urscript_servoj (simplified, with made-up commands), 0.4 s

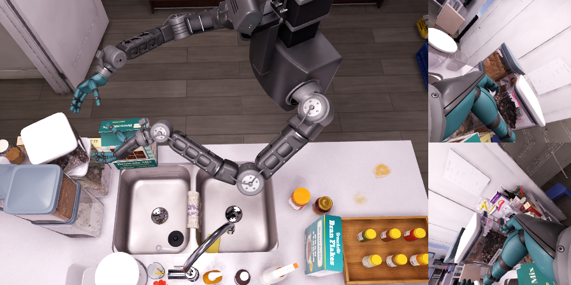R joints 45 41 -32 87 63 -37 92, 734 -207 429, 41 90 -12, 84 -43 -33, 96, tips 16 -12 123, 21 105 124, 4 106 125, -13 106 121. L joints 56 16 -56 88 -1 -54 151, 726 -36 434, 63 -76 -12, -73 -64 25, 96, tips 15 12 123, 21 -102 125, 4 -106 125, -13 -107 121. Torso joints 574. Base. Camera 591 604 1515, -18 -38 -91, -89 45 -1
right: servoj([0.7822, 0.7074, -0.5556, 1.5240, 1.1053, -0.6398, 1.6116])
right: rq_move(0)
right: set_thumb([0.016, -0.012, 0.123])
right: set_index([0.021, 0.105, 0.124])
right: set_middle([0.004, 0.106, 0.125])
right: set_ring([-0.013, 0.106, 0.121])
left: servoj([0.9757, 0.2752, -0.9745, 1.5397, -0.0112, -0.9355, 2.6305])
left: rq_move(0)
left: set_thumb([0.015, 0.012, 0.123])
left: set_index([0.021, -0.102, 0.125])
left: set_middle([0.004, -0.106, 0.125])
left: set_ring([-0.013, -0.107, 0.121])
set_torso([0.574])
set_base([0.000, 0.000, 0.0000])

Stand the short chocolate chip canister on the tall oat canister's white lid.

right: servoj([0.6675, 0.8536, -0.5042, 1.7580, 1.0739, -0.6499, 1.7567])
right: set_index([0.021, 0.106, 0.125])
right: set_ring([-0.013, 0.107, 0.122])
left: servoj([0.9185, 0.3356, -0.9687, 1.7676, -0.0282, -1.0800, 2.6396])
left: set_index([0.021, -0.106, 0.124])
left: set_middle([0.004, -0.107, 0.125])
set_base([0.000, 0.000, 0.0003])
